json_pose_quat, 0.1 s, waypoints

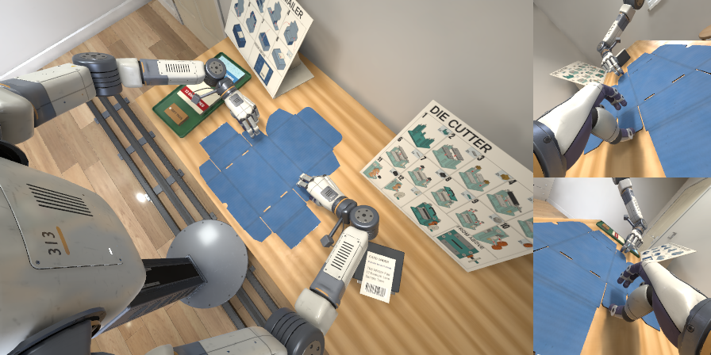R 535 -135 31, -1 42 -91, -2 91 42, 44, tips 18 16 125, 24 75 125, 6 75 125, -10 40 66, -21 39 60. L 529 164 32, 1 -42 -91, -1 91 -42, 46, tips 16 -15 125, 24 -75 125, 6 -75 125, -10 -40 66, -21 -39 59. Base. Camera 345 -238 798, 15 28 -95, 77 -64 -7
{"right": {"position": [0.535, -0.135, 0.031], "rotation": [0.002, 0.010, -0.977, -0.215], "gripper": 0.044, "thumb": [0.018, 0.016, 0.125], "index": [0.024, 0.075, 0.125], "middle": [0.006, 0.075, 0.125], "ring": [-0.010, 0.040, 0.066], "little": [-0.021, 0.039, 0.060]}, "left": {"position": [0.529, 0.164, 0.032], "rotation": [0.001, -0.008, 0.977, -0.213], "gripper": 0.046, "thumb": [0.016, -0.015, 0.125], "index": [0.024, -0.075, 0.125], "middle": [0.006, -0.075, 0.125], "ring": [-0.010, -0.040, 0.066], "little": [-0.021, -0.039, 0.059]}, "base": [0.000, 0.000, 0.000]}

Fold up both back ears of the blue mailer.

{"right": {"position": [0.534, -0.121, 0.061], "rotation": [0.001, 0.008, -0.976, -0.218], "gripper": 0.031, "thumb": [0.015, 0.018, 0.124], "ring": [-0.010, 0.040, 0.064]}, "left": {"position": [0.531, 0.150, 0.062], "rotation": [0.003, -0.002, 0.977, -0.215], "gripper": 0.031, "thumb": [0.016, -0.019, 0.124], "ring": [-0.010, -0.040, 0.065], "little": [-0.021, -0.039, 0.060]}, "base": [0.000, -0.001, 0.000]}
